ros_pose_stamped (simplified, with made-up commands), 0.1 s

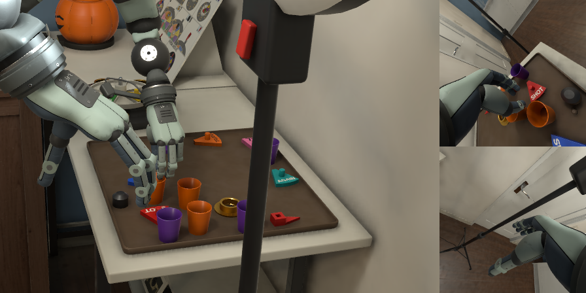R 425 -367 357, 0 0 -100, 100 0 0, 81, tips 13 -10 103, 18 89 104, 3 90 105, -11 90 102. L 407 167 90, 1 1 -100, -50 87 0, 20, tips 12 -23 104, 20 -56 106, 5 -56 105, -8 -34 56. Base. Camera 583 -974 707, -6 90 -44, 99 9 6
right_pose: {position: {x: 0.4255, y: -0.3670, z: 0.3568}, orientation: {x: -0.707, y: -0.707, z: 0.000, w: 0.001}}
right_gripper: {position: 0.0806}
right_thumb: {thumb_x: 0.0125, thumb_y: -0.0103, thumb_z: 0.1033}
right_index: {index_x: 0.0178, index_y: 0.0890, index_z: 0.1043}
right_middle: {middle_x: 0.0033, middle_y: 0.0896, middle_z: 0.1053}
right_ring: {ring_x: -0.0105, ring_y: 0.0899, ring_z: 0.1022}
left_pose: {position: {x: 0.4066, y: 0.1674, z: 0.0898}, orientation: {x: -0.256, y: 0.967, z: 0.002, w: 0.004}}
left_gripper: {position: 0.0199}
left_thumb: {thumb_x: 0.0125, thumb_y: -0.0232, thumb_z: 0.1043}
left_index: {index_x: 0.0198, index_y: -0.0558, index_z: 0.1056}
left_middle: {middle_x: 0.0053, middle_y: -0.0557, middle_z: 0.1052}
left_ring: {ring_x: -0.0085, ring_y: -0.0335, ring_z: 0.0555}
base: {forward: 0.0000, left: 0.0000, turn_left: 0.000}

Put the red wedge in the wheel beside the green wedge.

right_pose: {position: {x: 0.4253, y: -0.3674, z: 0.3564}, orientation: {x: -0.707, y: -0.707, z: 0.001, w: 0.001}}
left_pose: {position: {x: 0.4102, y: 0.1368, z: 0.0669}, orientation: {x: -0.229, y: 0.973, z: 0.001, w: 0.001}}
left_gripper: {position: 0.0200}
left_thumb: {thumb_x: 0.0126, thumb_y: -0.0233, thumb_z: 0.1042}
left_index: {index_x: 0.0198, index_y: -0.0559, index_z: 0.1056}
left_middle: {middle_x: 0.0052, middle_y: -0.0556, middle_z: 0.1051}
left_ring: {ring_x: -0.0084, ring_y: -0.0335, ring_z: 0.0556}
base: {forward: -0.0001, left: 0.0002, turn_left: 0.000}
